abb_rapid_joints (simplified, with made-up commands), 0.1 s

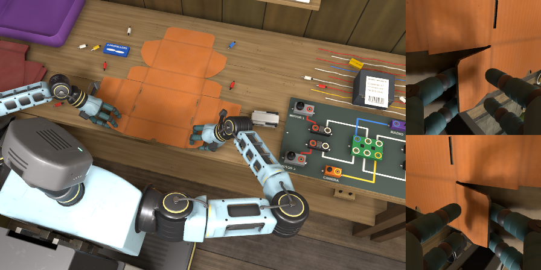R joints 61 77 -80 117 -72 56 -62, 393 -192 28, 0 59 -81, 0 -81 -59, 23, tips 19 -20 131, 19 19 131, -19 20 131, -19 -20 131. L joints 55 68 -73 120 -82 56 -48, 391 131 27, 0 -59 -81, 0 -81 59, 23, tips 19 20 131, 19 -20 131, -19 -20 131, -19 20 131. Torso joints 614. Base. Camera -65 -378 1181, 38 14 -91, 26 -96 -4
T_ROB_R: MoveAbsJ [61.2,76.5,-80.0,117.1,-72.4,55.7,-61.7], v10, fine, tool0;
T_ROB_R: g_MoveTo 23.2;
T_ROB_R: Set_thumb [18.6,-20.0,130.9];
T_ROB_R: Set_index [18.6,19.3,130.8];
T_ROB_R: Set_middle [-18.6,19.9,131.2];
T_ROB_R: Set_ring [-18.6,-20.1,131.2];
T_ROB_L: MoveAbsJ [55.2,67.7,-73.5,119.7,-82.5,56.0,-48.4], v10, fine, tool0;
T_ROB_L: g_MoveTo 23.4;
T_ROB_L: Set_thumb [18.6,19.7,130.7];
T_ROB_L: Set_index [18.6,-19.9,131.4];
T_ROB_L: Set_middle [-18.6,-19.7,130.6];
T_ROB_L: Set_ring [-18.6,19.7,131.1];
Set_torso [613.7];
Set_base [0.0,0.0,0.0];

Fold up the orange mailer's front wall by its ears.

T_ROB_R: MoveAbsJ [60.6,76.4,-79.8,116.8,-70.5,54.8,-63.0], v40, fine, tool0;
T_ROB_R: Set_thumb [18.5,-19.6,131.0];
T_ROB_R: Set_index [18.6,19.7,130.9];
T_ROB_R: Set_middle [-18.6,19.4,130.6];
T_ROB_R: Set_ring [-18.6,-20.3,131.3];
T_ROB_L: MoveAbsJ [54.6,67.6,-73.2,119.5,-81.2,54.7,-49.4], v40, fine, tool0;
T_ROB_L: g_MoveTo 23.6;
T_ROB_L: Set_thumb [18.6,19.9,130.8];
T_ROB_L: Set_index [18.6,-19.5,130.8];
T_ROB_L: Set_middle [-18.6,-19.6,130.5];
T_ROB_L: Set_ring [-18.6,20.0,131.2];
Set_base [0.0,-0.1,0.0];
